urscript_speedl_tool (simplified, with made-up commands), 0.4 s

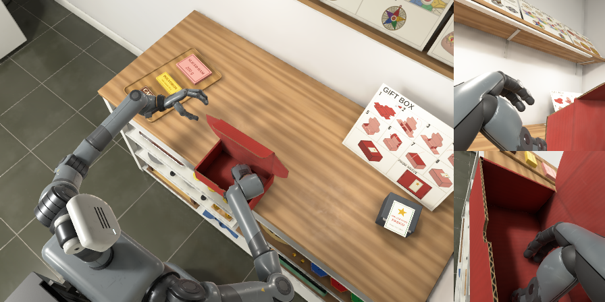R 3 1407 622, -3 100 0, -22 0 98, 53, tips 17 10 124, 26 78 125, 6 82 124, -16 83 121. L -139 1219 844, 84 41 -36, -55 63 -55, 55, tips 16 -11 123, 27 -82 125, 6 -82 124, -16 -82 121. Base. Camera 2245, -3 88 48, 100 3 0

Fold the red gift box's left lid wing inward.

right: speedl(in_tool([0.000, 0.000, 0.000, 0.00, 0.00, 0.00]), a=5)
right: rq_move(120)
right: set_thumb([0.000, -0.010, 0.000])
right: set_index([-0.001, 0.007, 0.000])
right: set_middle([0.000, 0.003, -0.001])
right: set_ring([0.000, 0.000, 0.000])
left: speedl(in_tool([-0.076, -0.027, 0.020, -0.25, 0.00, -0.67]), a=5)
left: rq_move(108)
left: set_thumb([0.000, 0.000, 0.000])
left: set_index([0.000, 0.000, 0.000])
left: set_middle([0.000, 0.000, 0.000])
left: set_ring([0.000, 0.000, 0.000])
set_base([0.000, 0.000, 0.000])
